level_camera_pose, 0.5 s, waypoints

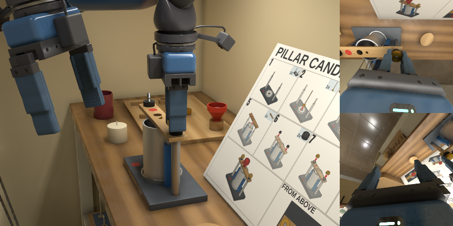R -125 172 523, 24 97 -6, 37 -3 93, 94. L 10 249 696, 0 100 0, 14 0 -99, 27. Base. Camera 1254, 0 32 95, 100 0 0
R469543381524597494537497593094 L502562424500600500514500401027 B500500500

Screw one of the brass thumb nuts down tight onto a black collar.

L502562424500600500462500408040
